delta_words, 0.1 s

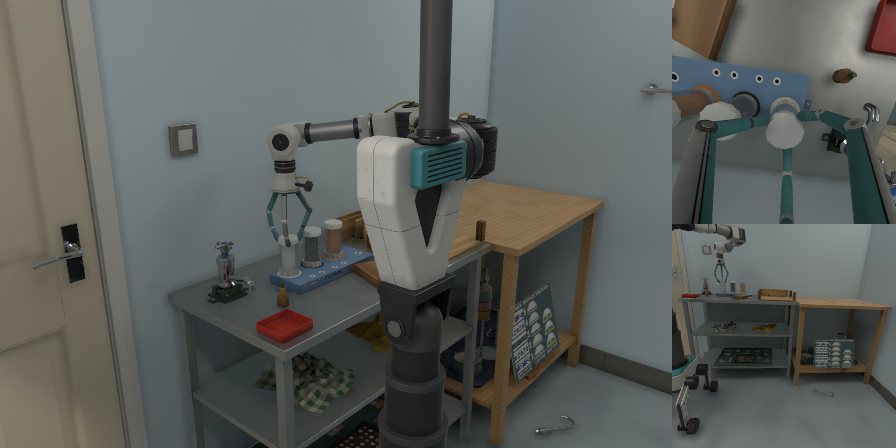R -146 555 1604, 0 100 2, -90 1 -43, 52, tips 0 -32 198, 31 11 199, -25 21 199. Base. Camera 1506, 0 30 95, 100 1 0

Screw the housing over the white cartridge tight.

R left 1 away 2 cw 1 close 15t500506499i488501498m507489497 B500500500
